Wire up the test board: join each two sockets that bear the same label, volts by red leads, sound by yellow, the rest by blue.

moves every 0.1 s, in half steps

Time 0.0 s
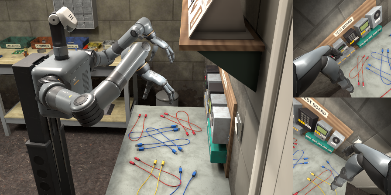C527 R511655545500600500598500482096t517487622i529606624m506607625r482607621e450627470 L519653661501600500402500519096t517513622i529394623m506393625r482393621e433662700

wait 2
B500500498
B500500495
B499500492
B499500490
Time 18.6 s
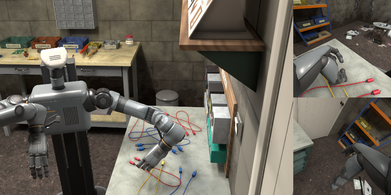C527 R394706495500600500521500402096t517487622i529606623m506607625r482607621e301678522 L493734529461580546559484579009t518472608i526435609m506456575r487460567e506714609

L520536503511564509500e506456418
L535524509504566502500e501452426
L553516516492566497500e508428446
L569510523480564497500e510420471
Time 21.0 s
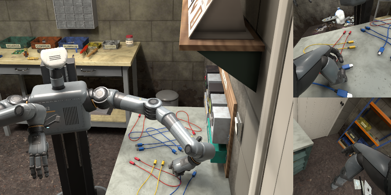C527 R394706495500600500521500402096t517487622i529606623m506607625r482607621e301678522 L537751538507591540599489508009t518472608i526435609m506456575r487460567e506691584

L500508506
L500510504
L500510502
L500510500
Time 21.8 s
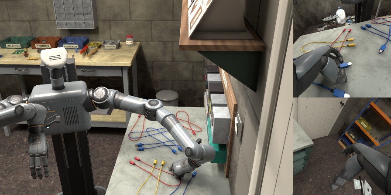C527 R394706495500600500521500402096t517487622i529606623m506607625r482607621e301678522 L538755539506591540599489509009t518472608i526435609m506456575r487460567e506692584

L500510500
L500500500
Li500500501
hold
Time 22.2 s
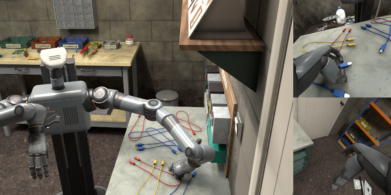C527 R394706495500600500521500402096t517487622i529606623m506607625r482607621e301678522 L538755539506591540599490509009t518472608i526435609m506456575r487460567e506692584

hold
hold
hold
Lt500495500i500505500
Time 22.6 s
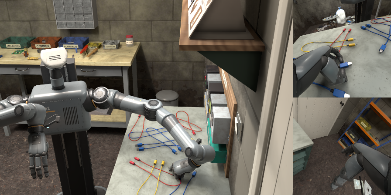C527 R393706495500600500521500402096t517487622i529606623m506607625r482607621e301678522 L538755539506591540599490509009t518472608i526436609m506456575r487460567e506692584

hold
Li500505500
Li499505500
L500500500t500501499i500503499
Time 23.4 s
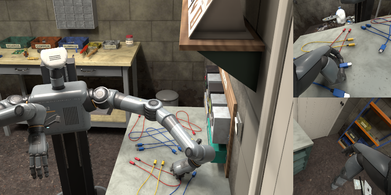C527 R394706495500600500521500402096t517487622i529606623m506607625r482607621e301678522 L538755539506591540599489509001t517467607i525443609m506456572r487460564e506692584

Lm500500497r500500497
Lt502491497m500500497r500500497
Li499510495m500500497r500500497
hold
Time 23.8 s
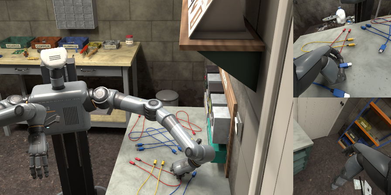C527 R394706495500600500521500402096t517487622i529606623m506607625r482607621e301678522 L538755539506591540599489509001t517467607i525444609m506456568r487460560e506692584

Lm500500497r500499497
hold
Lt502490496m500500497r500499498
hold
Lm500499498r500499499
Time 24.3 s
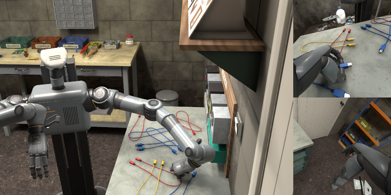C527 R394706495500600500521500402096t517487622i529606623m506607625r482607621e301678522 L538755539506591540599489509001t517467607i525444609m506456564r487458558e506692584

hold
L490492501
L468476502
L446450502498498498500
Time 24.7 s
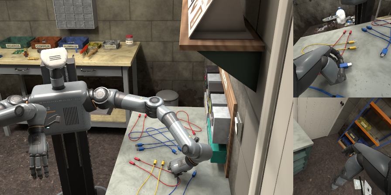C527 R394706495500600500521500402096t517487622i529606623m506607625r482607621e301678522 L533751539506591540599489509001t517467607i525444609m506455563r487458557e507690588

L430420497496500498500t502489495i499511493r500499499
L435396487488502497500t502487494i499513492
L458384477476504494500t503485493i499515491
L480378472469506490500t504483492i499516489
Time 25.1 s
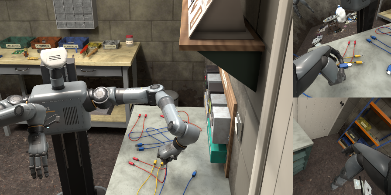C527 R393706495500600500521500402096t517487622i529606623m506607625r482607621e301678522 L522729535511595528599486508001t516467607i525444610m506455563r486457556e510679600

L496374476463506481500t504481491i499518488
L501374490458506473500t504479489i498520486
L503374508454506467500t504483491i499517488
L504374522451506460500t503486493i499515490
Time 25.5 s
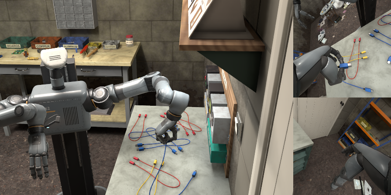C527 R394706495500600500521500402096t517487622i529606623m506607625r482607621e301678522 L523702533533594495594467511001t516467608i525444610m506455563r486457556e508666614

L502376528449504454500t503485493
L500380528449504452500t504483491i499517488e446444610
L502380522451504452500t503487494i499514491
L507380513451504454500t502490496i499510494m500500499
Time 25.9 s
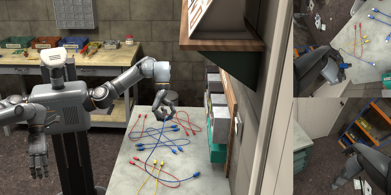C527 R393706496500600500521500402096t517487622i529606623m506607625r482607621e301678522 L524674538563568462578443526001t516467608i525444610m506455563r486457556e497654638

L506382500453502454500
L503384488455502455500t503490496
L501386480457502455500t503489495i499511493m500500501
L500390478459500457500t504487494i499513491
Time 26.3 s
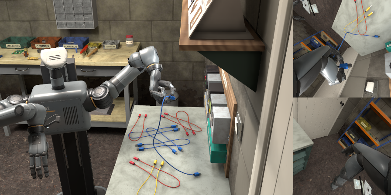C527 R394706496500600500521500402096t517487622i529606623m506607625r482607621e301678522 L526647535579528445557432547001t516467608i525444610m506455563r486457556e490652648

L501400480465500459500t504485493i499515490e497508510
L503410484469500464500t504483491i499517488e504510502
L505424488472500470500t504481490i498518487e502506502
L505432490478498472500t505479488i499520485
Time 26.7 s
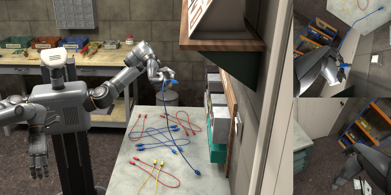C527 R394706495500600500521500402096t517487622i529606623m506607625r482607621e301678522 L526627532582494443539433563001t516467608i525444610m506455563r486457556e490653649

L505434492480498472500
L506434494480498472500
L506434496482496475500
L506426496482498475500
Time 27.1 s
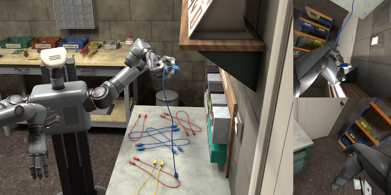C527 R394706495500600500521500402096t517487622i529606623m506607625r482607621e301678522 L527612531580471447525436573001t516467608i525444610m506455563r486457556e490652648

L506412494482500473500
L504410494486500473500
L504420496492500477500
L502444500495500486500
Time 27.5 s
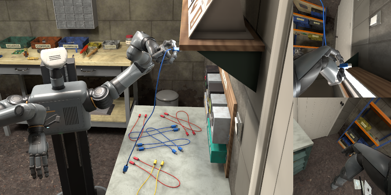C527 R394706495500600500521500402096t517487622i529606623m506607625r482607621e301678522 L528593530573453450514439578001t516467608i525444610m506455563r486457556e494652642

L500474502496500494500
L500492502
hold
hold
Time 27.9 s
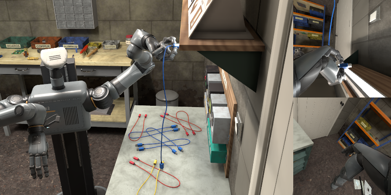C527 R394706496500600500521500402096t517487622i529606623m506607625r482607621e301678522 L528591530572451451513440579001t516467608i525444610m506455563r486457556e495652640

hold
hold
hold
hold
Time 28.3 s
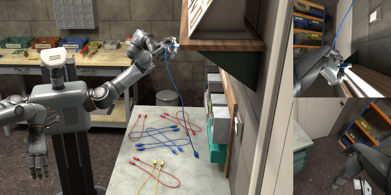C527 R394706495500600500521500402096t517487622i529606623m506607625r482607621e301678522 L528591530572451451513440579001t516467608i525444610m506455563r486457556e495652640

hold
hold
hold
hold
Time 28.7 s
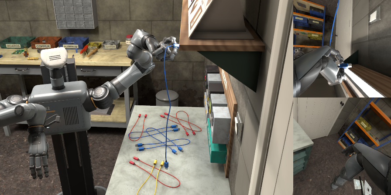C527 R394706495500600500521500402096t517487622i529606623m506607625r482607621e301678522 L528591530572451451513440579001t516467608i525444610m506455563r486457556e495652640

L475510488496504498500
L446520476490510495500
L424532468486512495500
L414542464484514495500t505480490i499519487
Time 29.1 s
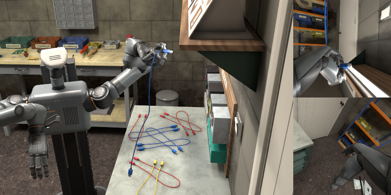C527 R394706495500600500521500402096t517487622i529606623m506607625r482607621e301678522 L516596525567445450517446582001t516467608i525444610m506455563r486457556e494653642

L426546469488514495500t504485493i499515490m500500499
L448546476492510497500
L465542485496508498500t503486494i499515491
L477536488498508498500t503489495i499512493
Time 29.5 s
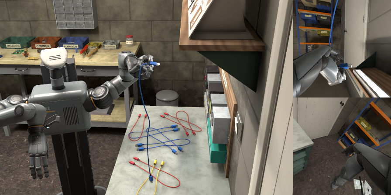C527 R394706495500600500521500402096t517487622i529606623m506607625r482607621e301678522 L505606520562441448522450584001t515467608i525444610m506455563r486457556e494654644

L483532491500506498500
L487534491502504498500
L493538489504504496500m500500501
L499544486506506496500
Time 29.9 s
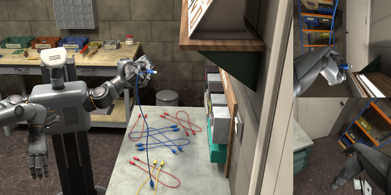C527 R394706495500600500521500402096t517487622i529606623m506607625r482607621e301678522 L502614517559441445524448582001t516467608i525444610m506455563r486457556e494655645

L508560476510508495500
L520576467515510493500
L540586451519512491500
L553588438519512489500
